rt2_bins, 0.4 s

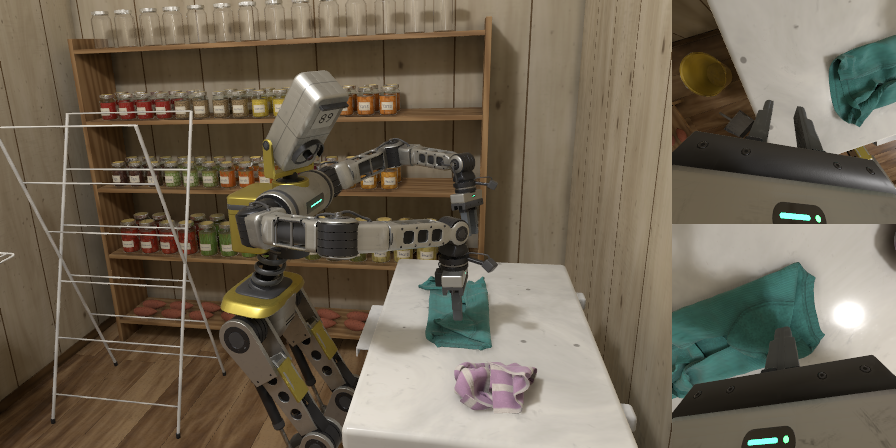R 526 -146 909, 8 1 -100, 5 -100 0, 0. L 490 304 970, 18 -15 -97, -36 -93 8, 30. Base. Camera 724 -1401 1535, -35 89 -30, 93 36 -4

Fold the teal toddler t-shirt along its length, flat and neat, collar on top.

0 122 139 131 131 125 121 220 128 128 128 128 128 128 185 128 128 128
